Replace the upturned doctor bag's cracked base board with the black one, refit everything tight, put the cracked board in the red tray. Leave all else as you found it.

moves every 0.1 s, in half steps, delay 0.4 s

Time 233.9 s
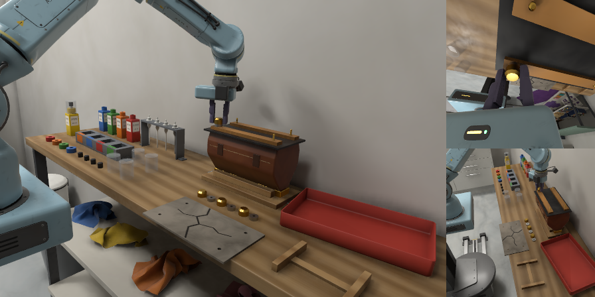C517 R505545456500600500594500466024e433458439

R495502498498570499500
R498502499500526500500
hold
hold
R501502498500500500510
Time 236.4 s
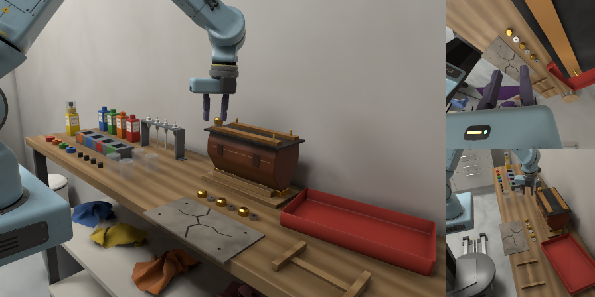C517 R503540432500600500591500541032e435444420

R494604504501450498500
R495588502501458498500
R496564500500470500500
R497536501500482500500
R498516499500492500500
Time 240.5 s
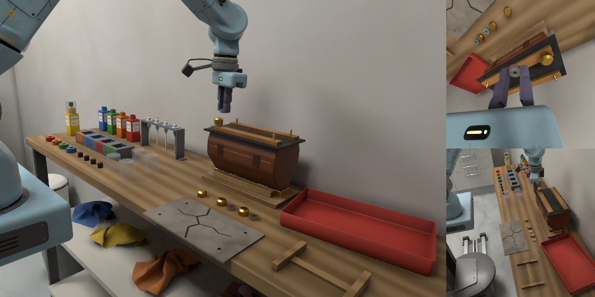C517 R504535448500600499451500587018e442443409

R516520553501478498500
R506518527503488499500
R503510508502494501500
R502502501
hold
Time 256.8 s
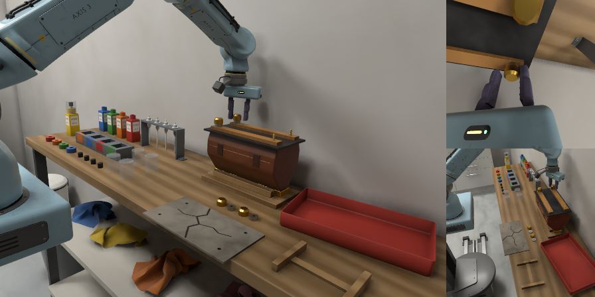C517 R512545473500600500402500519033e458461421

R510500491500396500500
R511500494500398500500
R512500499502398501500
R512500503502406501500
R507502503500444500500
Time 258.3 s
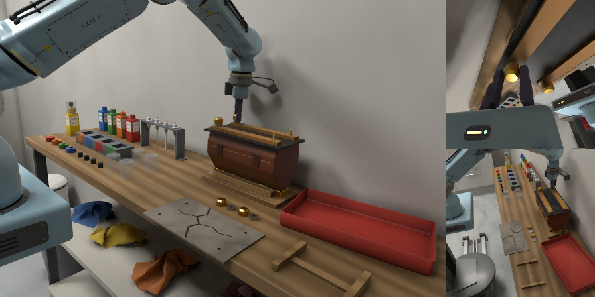C517 R516545469500600500501500400025e468464409

R494500508497606501500
R496500509497606501500
R498500510497610501500
R500500511499612502500
R504500511500612500500
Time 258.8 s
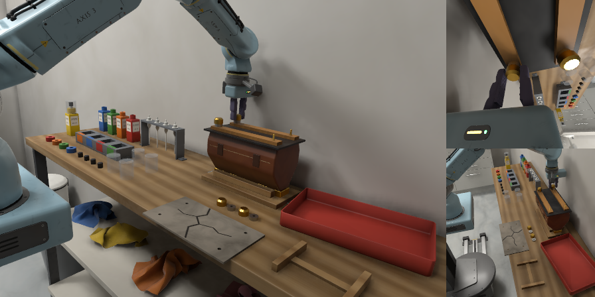C517 R513545470500600501428500431023e463462413

R506500511499612502500
R509502510499616502500
R512502507500618500500
R513502506500618500500
R514502502499616502500
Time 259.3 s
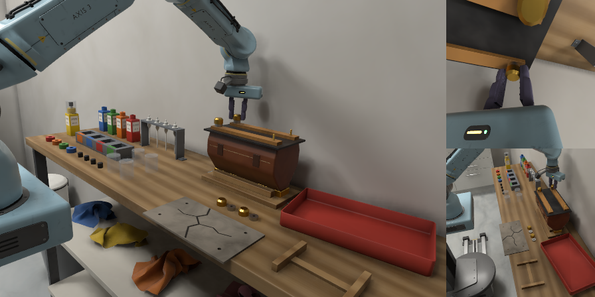C517 R512545473500600500407500535023e458461421

R515502500499618502500
R517502496497620501500
R516502494497618501500
R514502493497606501500
R510502493498564499500
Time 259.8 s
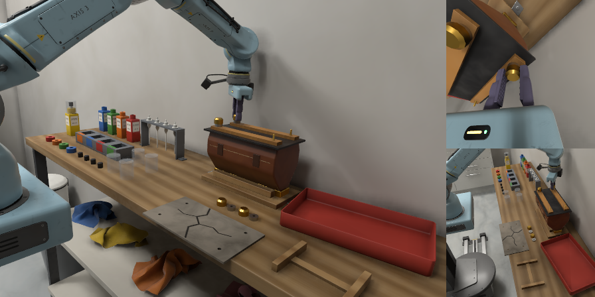C517 R515545475500600500489500599023e453464430

hold
hold
R503502497500498500510
R504502500500490500500
R504502502500474500500
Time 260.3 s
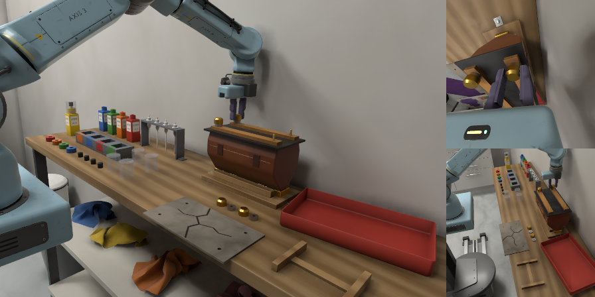C517 R517545474500600500572500569023e450467436

R495500507500436500500
R490500509500400500500
R487500505501386498500
R486500503501382498500
R485498500501382498500
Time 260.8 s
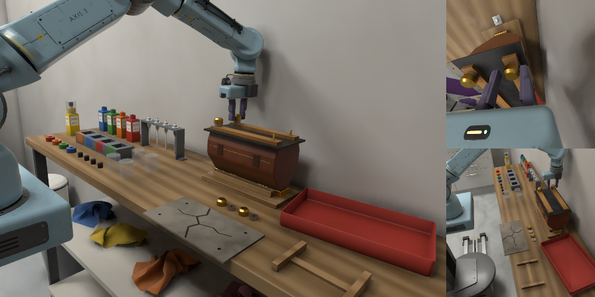C517 R518545474500600500571500570033e451467435

R486500496500384500500
R486500492500382500500
R490500489501384498500
R490500487501386498500
R493500486500386500500
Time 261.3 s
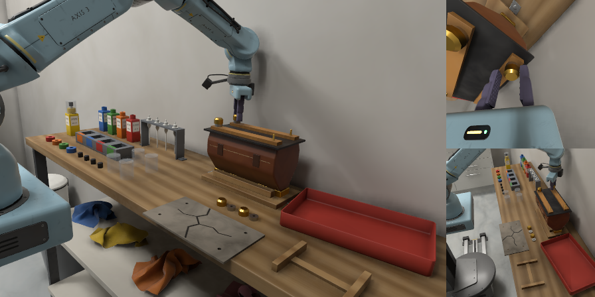C517 R515545476500600500484500599033e454464429

R497500486500388500500
R502498486500388500500
R504500486500390500500
R506500487502394501500
R507500488502394501500
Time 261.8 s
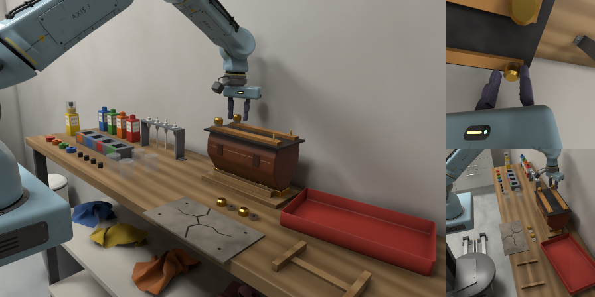C517 R512545473500600500405500531033e458461421

R511500490501398498500
R511500494501398498500
R513500499500398500500
R512500503500406500500
R507502503500442500500
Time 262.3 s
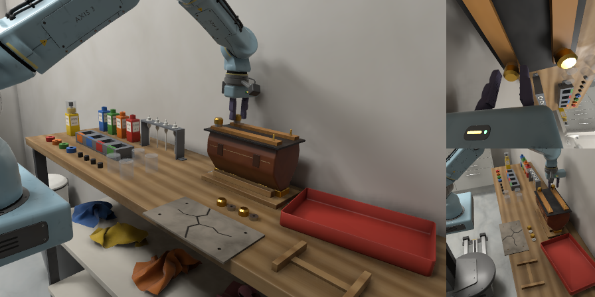C517 R513545469500600500432500427033e464461412

R502500501500480500500
hold
hold
hold
hold
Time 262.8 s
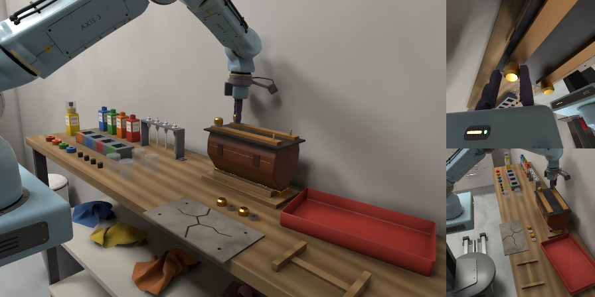C517 R516545469500600500506500400033e468465409

R500500500500510500466
R497500501500524500500
R495500502500556500500
R491500500499586502500
R490500502499600502500e486490511
R491500505500604500500
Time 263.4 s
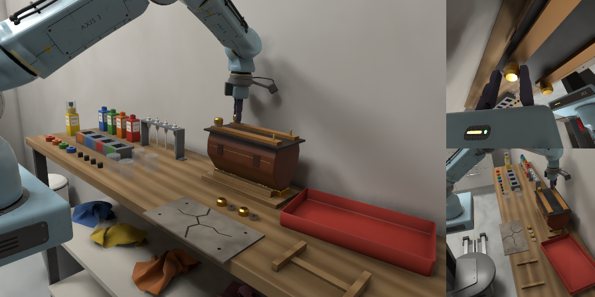C517 R516545469500600500508500400033e468465409

R493500506498606499500
R494500508498608499500
R496500509499610502500
R498500510499610502500
R500500511497610501500
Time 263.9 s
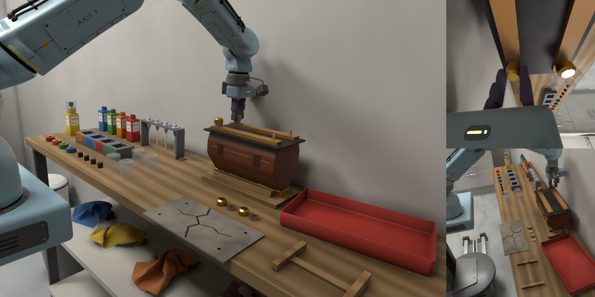C517 R514545470500600500443500418023e465462412

R504500511497612501500
R507500510500614500500
R509500508500614500500
R512502507500616500500
R513502506500618500500
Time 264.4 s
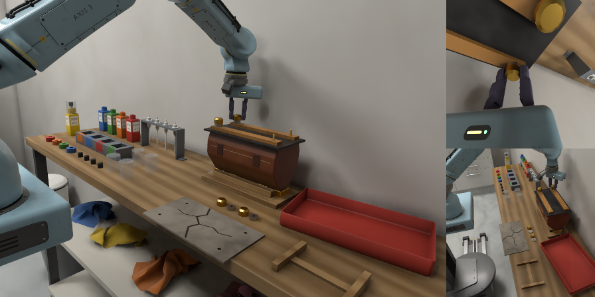C517 R512545472500600500400500505023e459461420

R514502502499618502500
R515502500499616502500
R514502497497616501500
R514502493497616501500
R514502493498608499500
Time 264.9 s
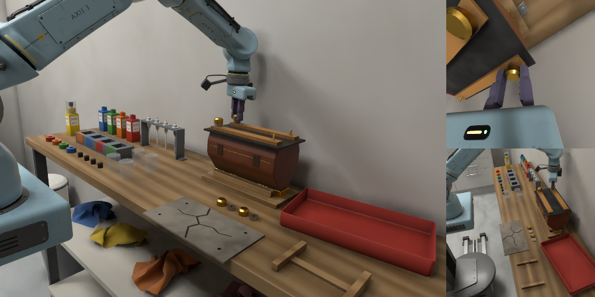C517 R514545475500600500468500595023e454463428

R510502493498564499500
R506502496500522500500
hold
hold
R504502500500488500510
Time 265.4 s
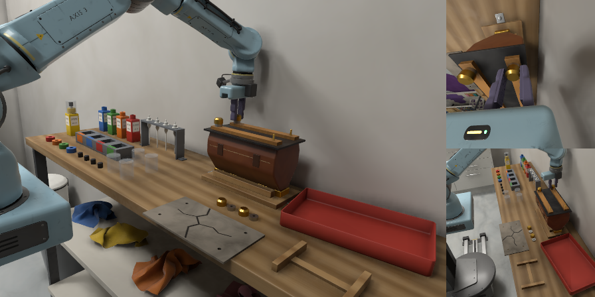C517 R517545475500600500568500573023e451466435

R504502502500472500500
R499502506500436500500
R490500509500402500500
R486498507501384498500
R484500502501380498500
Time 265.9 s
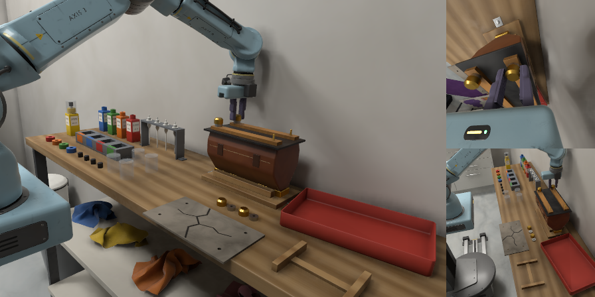C517 R517545474500600500573500568024e451467435

R484500497501382498500
R485498495500382500500
R488500493500384500500
R489500491500384500500
R490500487501384498500
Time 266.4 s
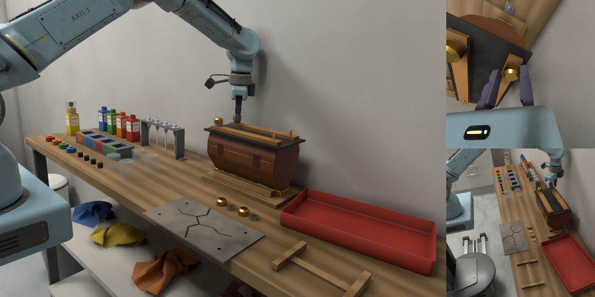C517 R515546476500600500495500600033e454465430

R495500487501388498500
R497500486500388500500
R500500485500390500500
R504500486502390501500
R507500488502394501500
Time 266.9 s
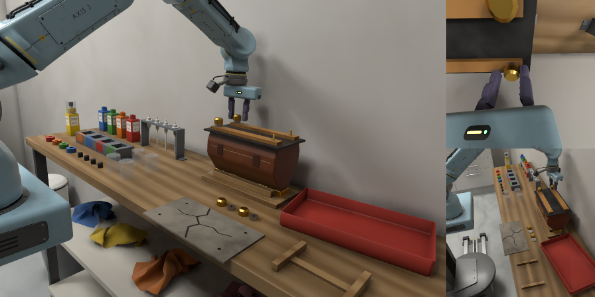C517 R512545474500600500409500541033e457461422

R509500489500394500500
R511500490500396500500
R511500494500400500500
R512500499500398500500
R512500503503404499500
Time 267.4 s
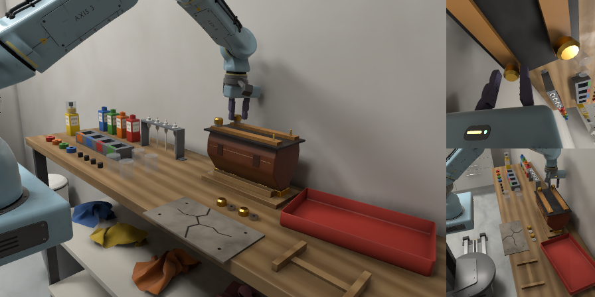C517 R512545470500600500418500442033e463461414

R507500503502440501500
R504500500500480500500
hold
R500500500
R498500499500502500466
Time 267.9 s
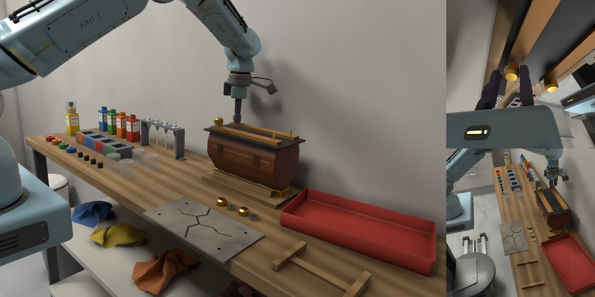C517 R515545469500600500492500400033e468464409

R497500501500510500500
R497500503500524500500
R496500500500556500500
R491500500500586500500e487492510
R490500502499600502500
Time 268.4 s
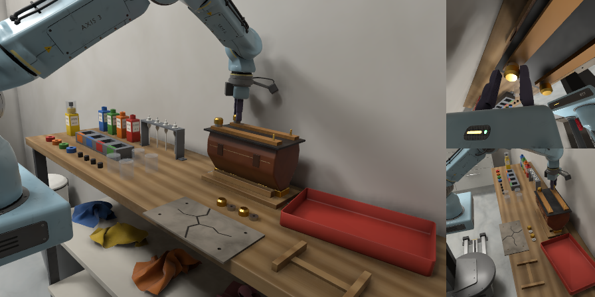C517 R516545469500600500509500400033e469465408

R492500503499606502500
R493500506498608499500
R495500507498608499500
R496500509497608501500
R498500510499608502500
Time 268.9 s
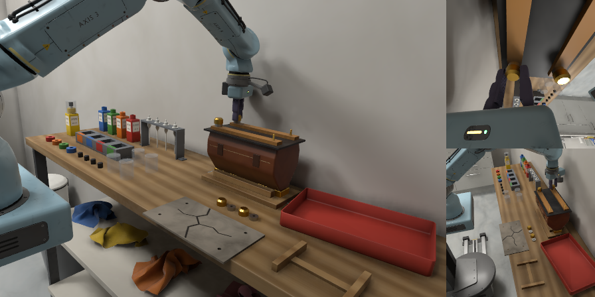C517 R514545470500600500452500412023e466463411

R501500512500610500500
R504500511500610500500
R507500510497610501500
R509500508497616501500
R512502507500616500500
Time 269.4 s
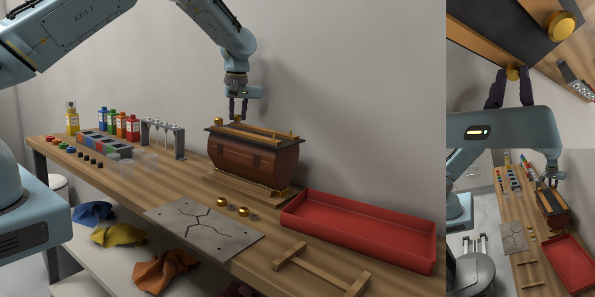C517 R512545472500600500401500485023e460461418

R513502506500618500500
R514502502499618502500
R515502500499618502500
R514502497498616499500
R514502493498618499500
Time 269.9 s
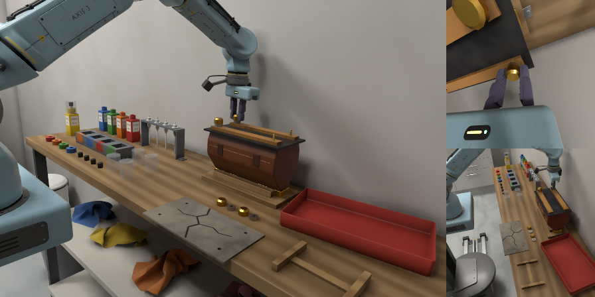C517 R514545475500600500448500585023e455463426

R512502492499606502500
R509502495499564502500
hold
hold
R503502499498498499510
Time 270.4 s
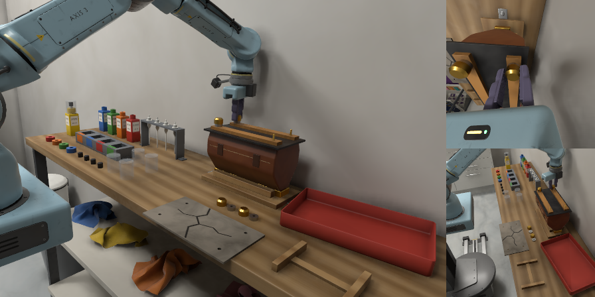C517 R517545475500600500553500585023e451466434

R503502499498490499509
R501502503500474500500
R495500507502436501500
R492498509500402500500
R488500508501386498500
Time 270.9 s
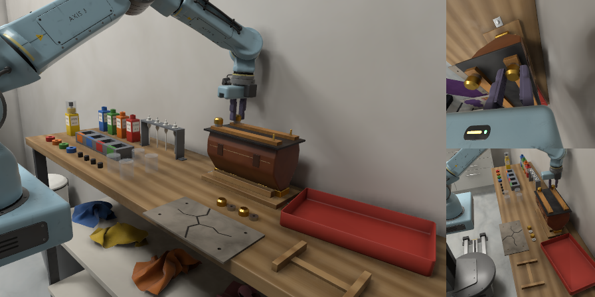C517 R518545474500600500575500566025e451467436

R485500504501384498500
R484500497500382500500
R485498495500382500500
R486500492500382500500
R490500489501384498500
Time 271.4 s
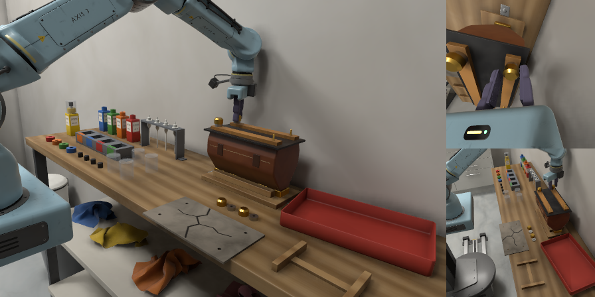C517 R516546476500600500517500598032e453466432

R492500488503386499500
R495498487500388500500
R497500486500388500500
R500500485500388500500
R505500485500392500500
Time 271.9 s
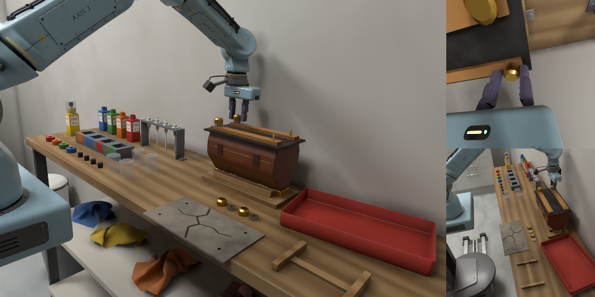C517 R512546474500600500419500559032e456462424

R506500487500394500500
R508500491502394501500
R510500491502398501500
R511500494500400500500
R512500499501400498500
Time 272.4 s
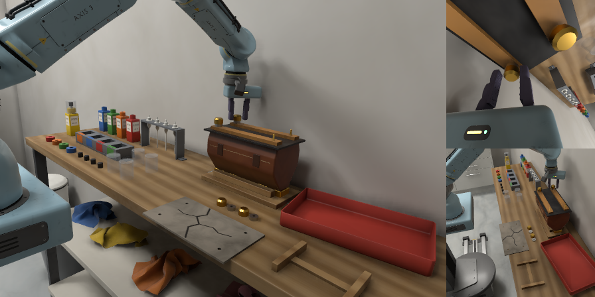C517 R512545470500600500409500459032e461461416

R513500501503404499500
R508500501500440500500
hold
hold
hold
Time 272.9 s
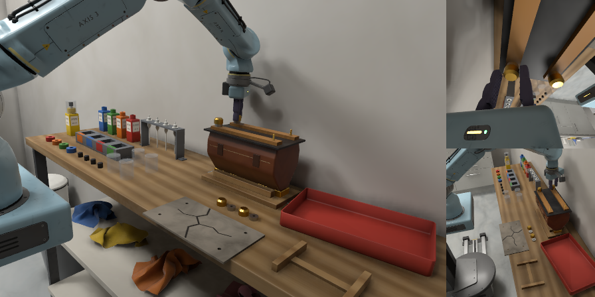C517 R514545469500600500473500404032e467464409

R500500500500510500467
R497500501500524500500
R492500503500556500500e496496505
R491500500499586502500
R490500502499600502500
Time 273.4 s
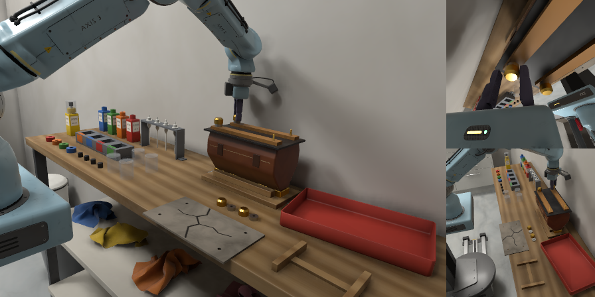C517 R516545469500600500509500400032e469465409

R491500505500606500500
R492502508500608500500
R494502508498606499500
R496502509498608499500
R498502510499610502500
